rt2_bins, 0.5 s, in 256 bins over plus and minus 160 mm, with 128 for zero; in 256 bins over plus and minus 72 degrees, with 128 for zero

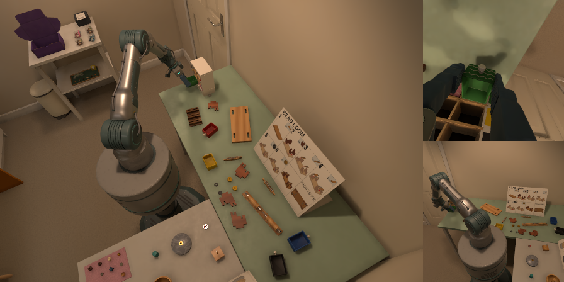R 662 302 72, 30 -17 -94, 45 89 -1, 55. Base. Camera -147 -691 1164, 39 41 -82, 61 -78 -10

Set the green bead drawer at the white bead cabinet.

0 131 126 128 128 128 128 125 128 128 128
